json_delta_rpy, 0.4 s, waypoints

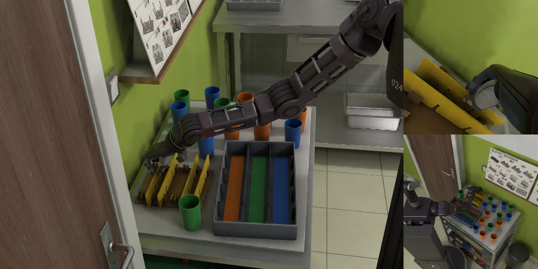R 590 -415 60, 10 -7 -99, 79 -60 12, 0, tips 12 34 103, 19 43 105, 5 43 104, -8 32 50, -18 33 45. Base. Camera 853 617 934, -30 -76 -58, -91 42 -7

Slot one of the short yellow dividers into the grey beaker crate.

{"arm": {"position": {"x": -9.8, "y": 3.0, "z": 55.6}, "rotation": {"roll": 0.4, "pitch": -0.3, "yaw": 3.7}, "thumb": {"thumb_x": 5.3, "thumb_y": 31.6, "thumb_z": -18.9}, "index": {"index_x": -3.5, "index_y": -17.0, "index_z": -9.2}, "middle": {"middle_x": -1.8, "middle_y": -15.1, "middle_z": -9.2}, "ring": {"ring_x": -0.1, "ring_y": -0.1, "ring_z": -0.1}, "little": {"little_x": 0.3, "little_y": 0.1, "little_z": 0.0}}, "base": {"forward": -0.1, "left": 0.0, "turn_left": 0.0}}
